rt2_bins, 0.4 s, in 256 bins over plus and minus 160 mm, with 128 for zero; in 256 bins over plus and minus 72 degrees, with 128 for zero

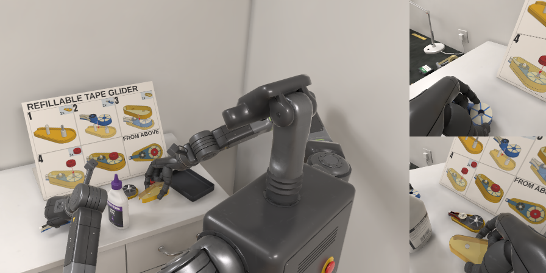R 492 -114 49, 2 44 -90, 100 -4 0, 27, tips 15 18 124, 15 74 125, 6 45 63, -10 43 56, -22 42 51. L 586 121 41, 34 -43 -84, -78 -63 0, 21, tips 16 -22 124, 15 -72 125, 6 -45 63, -10 -43 56, -22 -42 51. Camera -331 612 894, 56 -65 -51, -73 -68 5

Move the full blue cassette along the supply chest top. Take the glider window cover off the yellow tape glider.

0 127 128 113 125 130 127 224 128 128 128 128 128 128 128 128 128 128 128 128 128 128 128 127 127 118 132 127 127 240 128 128 128 128 128 128 128 128 128 128 128 128 128 128 128
